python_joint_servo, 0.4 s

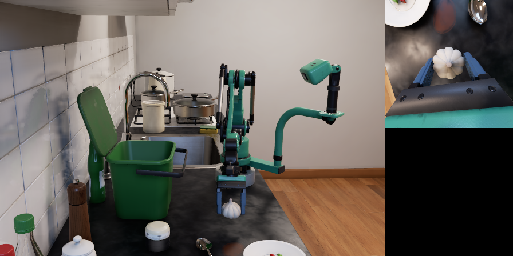R joints -33 25 145 3 64 168, 312 211 60, 34 28 -90, 69 -72 4, 54. Camera 1135 806 540, -72 -65 -24, -67 74 0
arm.servo_j([-0.573, 0.436, 2.538, 0.053, 1.117, 2.932])
arm.gripper.move(0.054)

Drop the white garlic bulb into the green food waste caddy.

arm.servo_j([-0.462, 0.085, 2.111, 0.009, 1.114, 2.872])
arm.gripper.move(0.044)
